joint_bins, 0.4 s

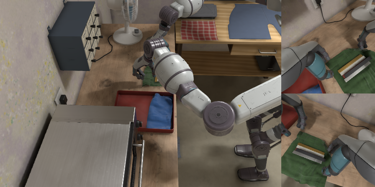R joints 100 54 -81 103 72 -70 59, 724 -210 881, -34 22 -91, 93 -6 -36, 72, tips 21 13 153, 30 105 155, 6 105 154. L joints 94 26 -68 89 59 -81 50, 789 -24 899, -30 -10 -95, -94 19 28, 46, tips 22 -25 153, 30 -91 154, 6 -91 154. Torso joints 435. Base. Camera 700 984 1855, 9 -67 -74, -100 -9 -4

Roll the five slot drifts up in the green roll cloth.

127 125 129 124 121 131 136 87 128 137 128 128 116 128 128 117 128 128 128 128 128 128 128 128 100 128 128 128 128 128 128 128 128 128 128 128 128 128
